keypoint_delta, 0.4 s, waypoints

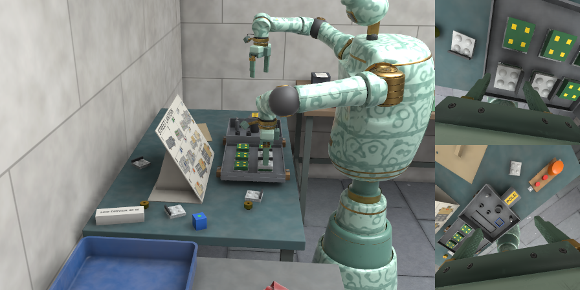R 186 483 1983, -1 100 0, 57 1 82, 110. L 178 695 1530, -1 100 0, 8 0 100, 70. Base. Camera 792, 0 39 92, 100 0 0

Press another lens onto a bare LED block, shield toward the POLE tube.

R500500500 L500455501502500512500500486 B500500500
